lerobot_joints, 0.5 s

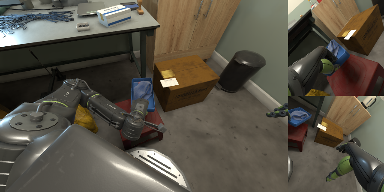R joints 100 85 -74 139 -89 75 -147, 343 -251 686, 0 1 -100, 91 41 0, 96, tips 15 -12 123, 21 106 124, 4 106 125, -13 107 122, -28 104 102. L joints 47 44 -94 141 -8 -112 100, 346 173 456, 26 13 -96, -92 -27 -29, 0, tips 16 -41 124, 20 -54 125, 4 -51 125, -12 -49 122, -27 -49 109. Torso joints 22. Camera 85 34 982, 53 28 -80, 46 -89 0
{"right_j1.pos": 99.9, "right_j2.pos": 84.5, "right_j3.pos": -74.0, "right_j4.pos": 138.7, "right_j5.pos": -88.9, "right_j6.pos": 74.5, "right_j7.pos": -147.1, "right_grip.pos": 100, "right_thumb_x.pos": 14.9, "right_thumb_y.pos": -12.0, "right_thumb_z.pos": 123.1, "right_index_x.pos": 21.1, "right_index_y.pos": 105.6, "right_index_z.pos": 124.2, "right_middle_x.pos": 3.9, "right_middle_y.pos": 106.3, "right_middle_z.pos": 125.3, "right_ring_x.pos": -12.5, "right_ring_y.pos": 106.7, "right_ring_z.pos": 121.6, "right_little_x.pos": -28.2, "right_little_y.pos": 104.4, "right_little_z.pos": 102.2, "left_j1.pos": 47.0, "left_j2.pos": 44.3, "left_j3.pos": -94.3, "left_j4.pos": 140.8, "left_j5.pos": -7.8, "left_j6.pos": -112.4, "left_j7.pos": 100.2, "left_grip.pos": 0, "left_thumb_x.pos": 15.6, "left_thumb_y.pos": -41.0, "left_thumb_z.pos": 124.3, "left_index_x.pos": 20.3, "left_index_y.pos": -54.2, "left_index_z.pos": 125.1, "left_middle_x.pos": 3.7, "left_middle_y.pos": -51.0, "left_middle_z.pos": 125.1, "left_ring_x.pos": -12.3, "left_ring_y.pos": -49.3, "left_ring_z.pos": 121.8, "left_little_x.pos": -27.3, "left_little_y.pos": -48.9, "left_little_z.pos": 109.0, "t1.pos": 22.0}

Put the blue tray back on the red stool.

{"right_j1.pos": 99.9, "right_j2.pos": 84.5, "right_j3.pos": -74.0, "right_j4.pos": 138.7, "right_j5.pos": -89.0, "right_j6.pos": 74.5, "right_j7.pos": -147.1, "right_grip.pos": 100, "right_thumb_x.pos": 14.9, "right_thumb_y.pos": -12.0, "right_thumb_z.pos": 123.1, "right_index_x.pos": 21.1, "right_index_y.pos": 105.6, "right_index_z.pos": 124.3, "right_middle_x.pos": 3.9, "right_middle_y.pos": 106.3, "right_middle_z.pos": 125.3, "right_ring_x.pos": -12.6, "right_ring_y.pos": 106.7, "right_ring_z.pos": 121.6, "right_little_x.pos": -28.2, "right_little_y.pos": 104.3, "right_little_z.pos": 102.2, "left_j1.pos": 16.8, "left_j2.pos": 42.3, "left_j3.pos": -83.1, "left_j4.pos": 137.6, "left_j5.pos": -32.6, "left_j6.pos": -115.6, "left_j7.pos": 101.3, "left_grip.pos": 0, "left_thumb_x.pos": 14.0, "left_thumb_y.pos": -72.1, "left_thumb_z.pos": 108.2, "left_index_x.pos": 19.4, "left_index_y.pos": -30.9, "left_index_z.pos": 112.6, "left_middle_x.pos": 4.6, "left_middle_y.pos": -39.1, "left_middle_z.pos": 118.2, "left_ring_x.pos": -11.8, "left_ring_y.pos": -46.2, "left_ring_z.pos": 119.4, "left_little_x.pos": -25.6, "left_little_y.pos": -48.1, "left_little_z.pos": 107.9, "t1.pos": 22.2}
